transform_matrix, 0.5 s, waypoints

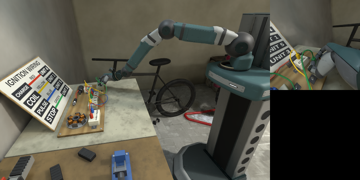R 715 -445 867, 82 7 -57, 11 -99 3, 1, tips 23 35 106, 18 58 108, 6 44 62. Base. Camera 727 556 1327, -24 -85 -47, -96 29 -5
matrix: 0.563 0.108 0.820 0.715 0.084 -0.994 0.074 -0.445 0.822 0.027 -0.568 0.867; gripper: 0.001; thumb: 0.023 0.035 0.106; index: 0.018 0.058 0.108; middle: 0.006 0.044 0.062
base: 0.000 0.000 0.000

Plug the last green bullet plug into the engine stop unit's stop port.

matrix: 0.569 0.106 0.815 0.715 0.067 -0.994 0.083 -0.441 0.819 0.007 -0.573 0.864; gripper: 0.007; thumb: 0.023 0.030 0.108; index: 0.018 0.063 0.108; middle: 0.007 0.045 0.063
